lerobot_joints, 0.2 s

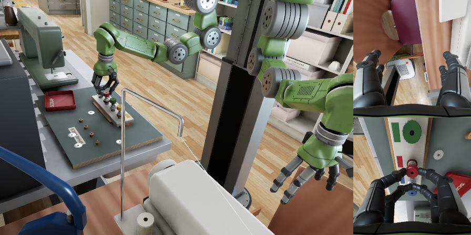R joints 11 -22 77 56 118 140 112, 466 -310 98, 0 -14 -99, 100 0 0, 18, tips 19 -17 146, 18 18 146, -18 5 141, -18 -5 141. L joints 53 -17 93 40 112 157 -137, 333 526 181, 0 0 -100, 96 -28 0, 126, tips 18 74 147, 18 -74 147, -18 -74 147, -18 74 147. Torso joints 672. Base. Camera 904 660 625, -57 -63 -52, -78 61 12
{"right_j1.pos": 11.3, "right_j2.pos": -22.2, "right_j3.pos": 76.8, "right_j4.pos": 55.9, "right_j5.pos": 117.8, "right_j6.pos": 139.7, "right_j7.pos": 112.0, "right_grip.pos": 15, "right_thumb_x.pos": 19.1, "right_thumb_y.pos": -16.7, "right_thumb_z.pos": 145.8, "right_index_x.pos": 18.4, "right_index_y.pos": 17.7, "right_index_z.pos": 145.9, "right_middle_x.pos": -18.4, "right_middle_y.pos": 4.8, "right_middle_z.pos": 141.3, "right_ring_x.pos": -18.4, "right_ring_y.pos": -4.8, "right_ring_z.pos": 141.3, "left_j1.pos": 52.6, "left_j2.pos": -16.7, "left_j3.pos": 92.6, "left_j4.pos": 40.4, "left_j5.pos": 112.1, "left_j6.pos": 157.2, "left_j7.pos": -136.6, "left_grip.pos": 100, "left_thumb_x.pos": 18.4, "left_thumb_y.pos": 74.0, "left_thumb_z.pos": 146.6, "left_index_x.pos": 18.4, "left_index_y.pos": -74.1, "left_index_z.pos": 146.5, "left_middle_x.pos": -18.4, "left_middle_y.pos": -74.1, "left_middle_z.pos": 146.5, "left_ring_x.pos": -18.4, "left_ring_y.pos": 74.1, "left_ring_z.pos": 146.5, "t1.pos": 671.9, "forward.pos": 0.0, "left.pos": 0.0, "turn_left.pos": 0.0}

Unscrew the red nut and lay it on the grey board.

{"right_j1.pos": 12.0, "right_j2.pos": -24.9, "right_j3.pos": 78.6, "right_j4.pos": 56.8, "right_j5.pos": 124.8, "right_j6.pos": 133.2, "right_j7.pos": 88.9, "right_grip.pos": 3, "right_thumb_x.pos": 18.1, "right_thumb_y.pos": 12.3, "right_thumb_z.pos": 130.8, "right_index_x.pos": 18.4, "right_index_y.pos": -23.3, "right_index_z.pos": 121.9, "right_middle_x.pos": -18.4, "right_middle_y.pos": -21.2, "right_middle_z.pos": 125.3, "right_ring_x.pos": -18.4, "right_ring_y.pos": 21.2, "right_ring_z.pos": 125.3, "left_j1.pos": 52.7, "left_j2.pos": -16.7, "left_j3.pos": 92.5, "left_j4.pos": 40.5, "left_j5.pos": 112.2, "left_j6.pos": 157.1, "left_j7.pos": -136.6, "left_grip.pos": 100, "left_thumb_x.pos": 18.4, "left_thumb_y.pos": 74.0, "left_thumb_z.pos": 146.6, "left_index_x.pos": 18.4, "left_index_y.pos": -74.1, "left_index_z.pos": 146.5, "left_middle_x.pos": -18.4, "left_middle_y.pos": -74.1, "left_middle_z.pos": 146.5, "left_ring_x.pos": -18.4, "left_ring_y.pos": 74.1, "left_ring_z.pos": 146.5, "t1.pos": 672.1, "forward.pos": 0.2, "left.pos": 0.0, "turn_left.pos": 0.0}
